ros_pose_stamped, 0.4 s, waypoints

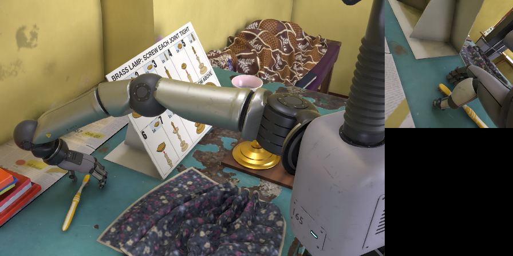R 402 -489 15, -10 -22 -97, -90 44 -1, 54, tips 12 6 105, 18 73 105, 3 72 105, -10 74 102. Base. Camera 514 390 734, -34 -76 -55, -91 41 1
pose: {position: {x: 0.4023, y: -0.4892, z: 0.0149}, orientation: {x: 0.527, y: -0.841, z: 0.067, w: 0.101}}
gripper: {position: 0.0544}
thumb: {thumb_x: 0.0122, thumb_y: 0.0056, thumb_z: 0.1046}
index: {index_x: 0.0180, index_y: 0.0727, index_z: 0.1050}
middle: {middle_x: 0.0032, middle_y: 0.0725, middle_z: 0.1051}
ring: {ring_x: -0.0101, ring_y: 0.0738, ring_z: 0.1017}
base: {forward: 0.0000, left: 0.0000, turn_left: 0.000}

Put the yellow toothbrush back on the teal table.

pose: {position: {x: 0.4028, y: -0.4900, z: 0.0299}, orientation: {x: 0.527, y: -0.841, z: 0.068, w: 0.101}}
gripper: {position: 0.0541}
thumb: {thumb_x: 0.0123, thumb_y: 0.0049, thumb_z: 0.1044}
index: {index_x: 0.0179, index_y: 0.0729, index_z: 0.1050}
middle: {middle_x: 0.0032, middle_y: 0.0723, middle_z: 0.1056}
ring: {ring_x: -0.0101, ring_y: 0.0730, ring_z: 0.1017}
base: {forward: 0.0000, left: -0.0001, turn_left: 0.000}
